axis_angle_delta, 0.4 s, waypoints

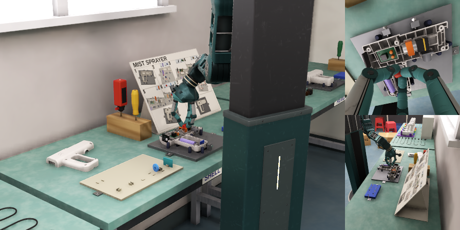R 410 -73 87, 0 1 -100, -45 -89 0, 7, tips 0 -15 152, 4 2 147, -14 8 152. Base. Camera -1048 878 674, 81 -50 -30, -52 -85 0

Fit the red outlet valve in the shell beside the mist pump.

position: 6.0 -7.3 -1.3; rotation: -0.04 -0.02 -1.00 12.3; gripper: 0.0; thumb: 0.0 0.9 -0.4; index: -0.1 -0.1 -0.1; middle: 1.0 -0.5 -0.6
base: 0.0 0.0 0.0
